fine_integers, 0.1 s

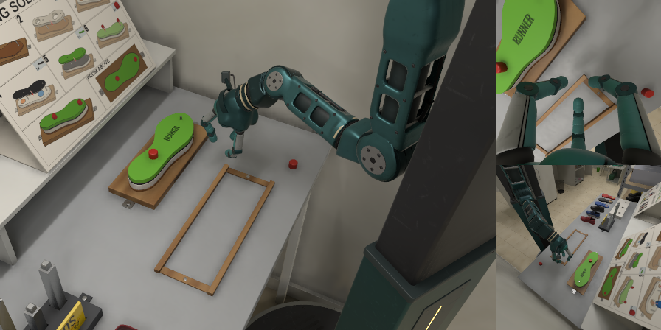R 396 88 95, 24 4 -97, -66 -72 -19, 39, tips 0 -28 152, 24 14 153, -24 14 153. Base. Camera -366 593 934, 57 -43 -71, -54 -84 8
39606,8819,9507,-27852,11073,-3091,3924,0,-2812,15228,2375,1371,15259,-2444,1411,15275,0,0,0

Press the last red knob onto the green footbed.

37441,3891,8705,-28089,11742,-2778,3984,0,-2834,15235,2392,1408,15269,-2453,1414,15275,-13,0,2
